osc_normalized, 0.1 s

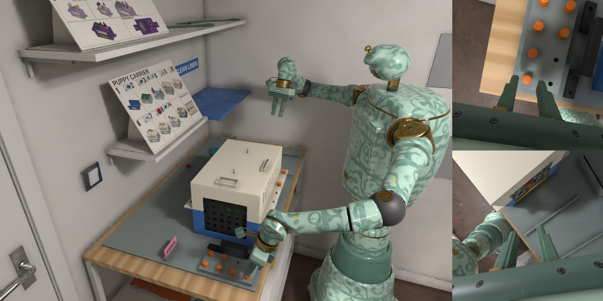R 444 -182 1242, 16 19 -97, 77 -64 0, 31. L 556 464 950, 34 -9 -93, -28 -96 -1, 31. Base. Camera 564 1175 1728, 8 -89 -45, -100 -8 -1

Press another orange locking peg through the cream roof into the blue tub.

[0.000, 0.000, 0.000, 0.000, 0.000, 0.000, 0.44, 0.005, 0.000, -0.052, 0.003, -0.006, -0.007, 0.45, 0.000, 0.000, 0.000]
